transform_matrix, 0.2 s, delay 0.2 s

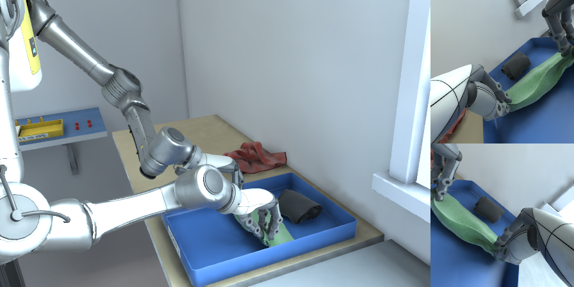R 548 -359 56, 25 3 -97, 96 12 26, 0, tips 17 39 135, 25 54 136, 7 58 137, -11 51 132. L 550 -179 56, 25 -4 -97, -95 15 -26, 0, tips 17 -40 135, 27 -53 136, 7 -58 136, -11 -51 132. Base. Camera 198 -1016 571, 32 87 -37, 93 -37 -6
right matrix: -0.122 0.959 0.255 0.548 0.993 0.119 0.028 -0.359 -0.003 0.256 -0.967 0.056; gripper: 0.000; thumb: 0.017 0.039 0.135; index: 0.025 0.054 0.136; middle: 0.007 0.058 0.137; ring: -0.011 0.051 0.132
left matrix: -0.154 -0.955 0.255 0.550 -0.988 0.148 -0.042 -0.179 0.002 -0.258 -0.966 0.056; gripper: 0.000; thumb: 0.017 -0.040 0.135; index: 0.027 -0.053 0.136; middle: 0.007 -0.058 0.136; ring: -0.011 -0.051 0.132
base: 0.000 0.000 0.000

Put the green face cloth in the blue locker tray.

right matrix: -0.122 0.955 0.271 0.522 0.993 0.119 0.029 -0.359 -0.004 0.273 -0.962 0.033; thumb: 0.021 0.071 0.121; index: 0.020 0.037 0.127; middle: 0.006 0.046 0.131; ring: -0.011 0.052 0.132
left matrix: -0.154 -0.950 0.271 0.525 -0.988 0.149 -0.041 -0.178 -0.001 -0.274 -0.962 0.032; thumb: 0.021 -0.071 0.121; index: 0.021 -0.037 0.128; middle: 0.006 -0.048 0.131; ring: -0.011 -0.052 0.131
